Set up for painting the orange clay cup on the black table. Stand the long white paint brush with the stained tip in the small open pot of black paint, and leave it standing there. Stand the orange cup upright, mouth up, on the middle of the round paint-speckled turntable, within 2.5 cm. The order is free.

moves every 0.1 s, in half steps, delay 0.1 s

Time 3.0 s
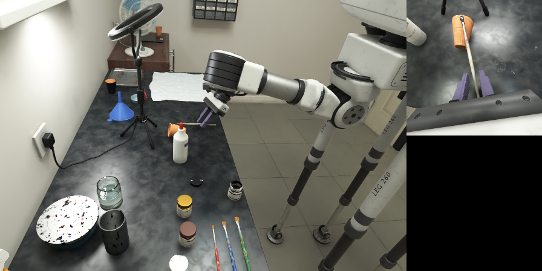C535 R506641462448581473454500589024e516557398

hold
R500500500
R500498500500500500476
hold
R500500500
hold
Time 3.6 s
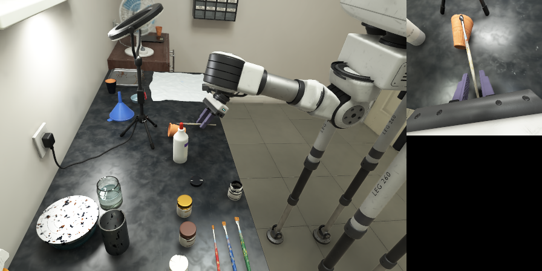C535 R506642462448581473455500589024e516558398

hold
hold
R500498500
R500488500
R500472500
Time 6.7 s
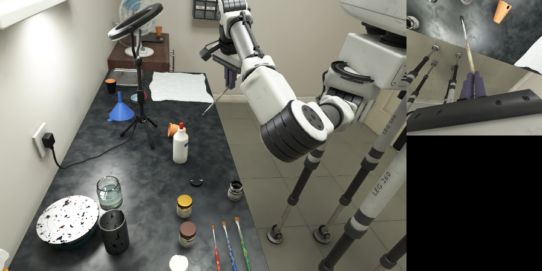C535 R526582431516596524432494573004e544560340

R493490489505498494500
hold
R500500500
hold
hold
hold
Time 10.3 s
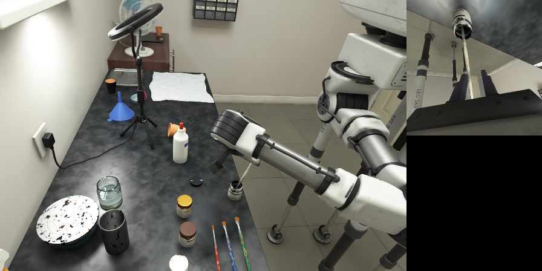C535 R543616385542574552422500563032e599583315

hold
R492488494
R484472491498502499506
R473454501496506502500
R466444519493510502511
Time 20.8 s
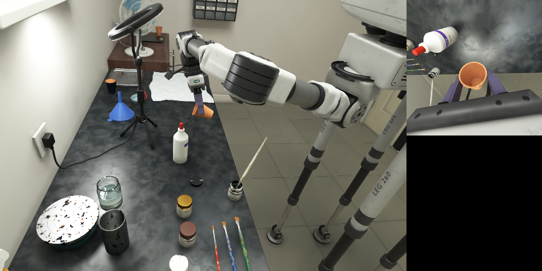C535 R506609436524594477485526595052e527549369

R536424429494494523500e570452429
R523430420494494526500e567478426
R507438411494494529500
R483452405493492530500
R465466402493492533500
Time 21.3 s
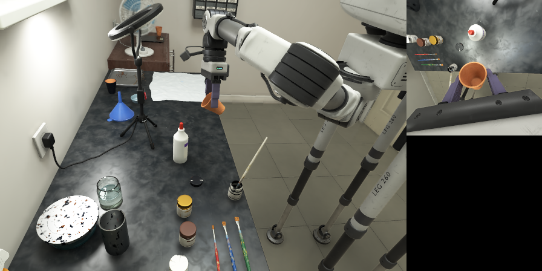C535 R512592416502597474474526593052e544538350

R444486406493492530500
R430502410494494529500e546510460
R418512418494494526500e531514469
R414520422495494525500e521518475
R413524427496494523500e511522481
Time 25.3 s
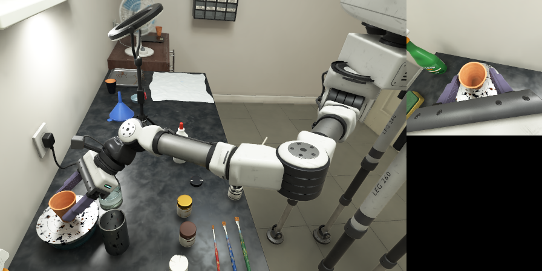C535 R429624338435560453442500581067e550577333

R507486504
R515468510500500500503
R526442519e516468490
R535422524500500500506e523452488
R541412529e525444489
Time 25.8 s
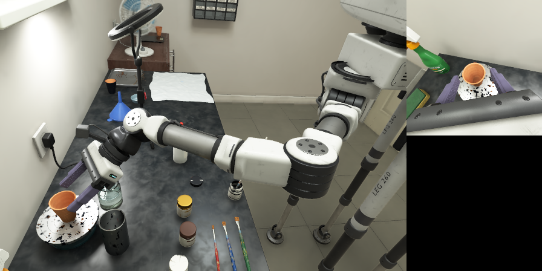C535 R432616340435560453442500581073e552574332

R541414529e526446491
R530432523500500500500
R520454514
R510480506
R503494503
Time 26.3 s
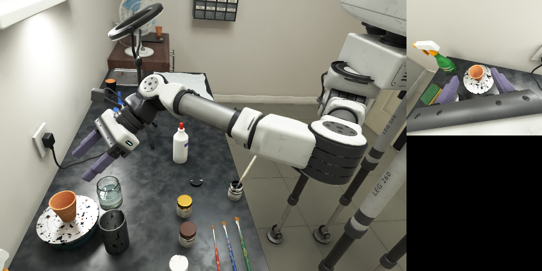C535 R440599346435560453442500581073e557562330

hold
hold
hold
hold
hold
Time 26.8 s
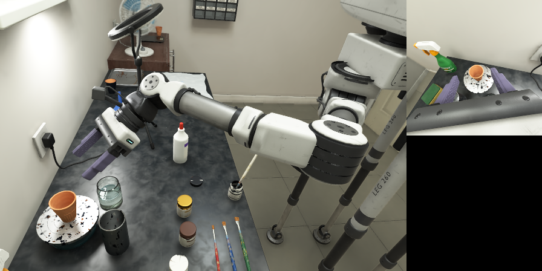C535 R440598346435560453442500581073e557562330

hold
hold
hold
hold
hold
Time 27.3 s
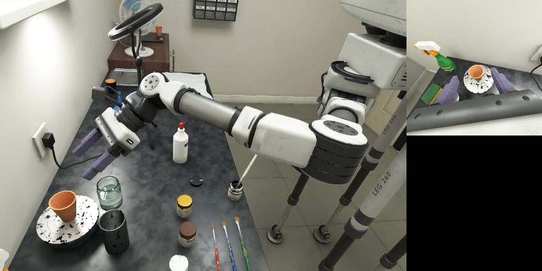C535 R440598346435560453442500581073e557562330

hold
hold
hold
hold
hold
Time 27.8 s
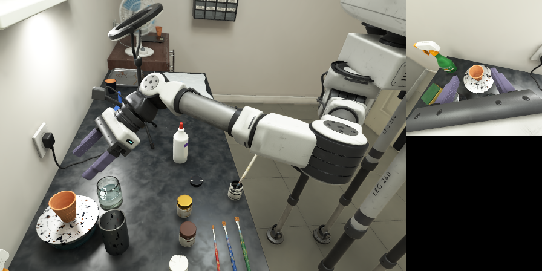C535 R440598346435560453442500581073e557562330

done
